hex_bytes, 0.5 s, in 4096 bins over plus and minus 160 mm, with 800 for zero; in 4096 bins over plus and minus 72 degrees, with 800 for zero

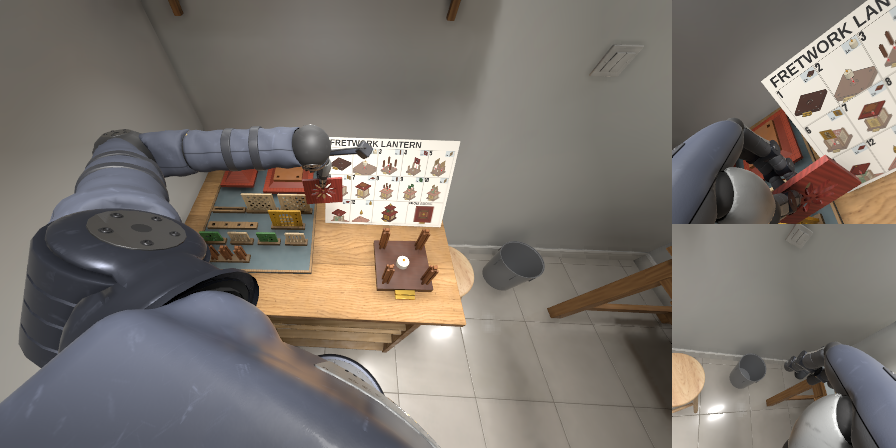R 513 235 154, 0 100 0, 58 0 82, 96, tips 15 -12 123, 21 106 124, 4 106 125, -13 107 122, -28 104 102. L -35 489 469, 0 100 0, 4 0 -100, 1, tips 15 -39 124, 23 -55 125, 6 -55 125, -10 -43 56, -22 -41 51. Base. Head 35 56. Camera 767, 0 83 56, 100 0 0

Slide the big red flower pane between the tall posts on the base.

800800800800800800000800800800800800800800800800800800800800800800D9A9B98928028037FFFFF7ED800800800800800800800800800800800800800800800800800800800
